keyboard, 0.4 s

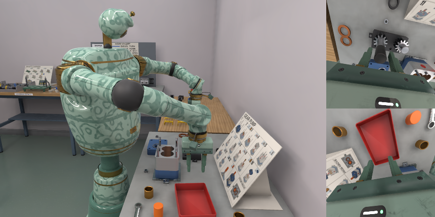R 127 467 782, 0 100 0, -100 0 6, 42. L 185 435 1258, 0 100 0, -9 0 -100, 46. Base. Camera 621, 0 28 96, 100 0 0

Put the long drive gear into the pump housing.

L> f4 w1
